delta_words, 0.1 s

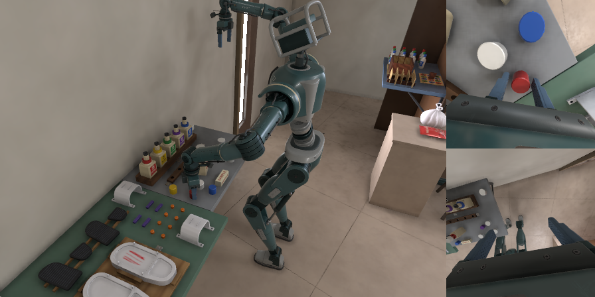R 13 522 1763, 0 100 0, 42 0 91, 110. L -124 963 1007, 0 100 0, 24 0 -97, 48. Base. Camera 985, 1 58 81, 100 -1 0

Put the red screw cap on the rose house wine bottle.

R right 0 L up 1 close 40 B500500500
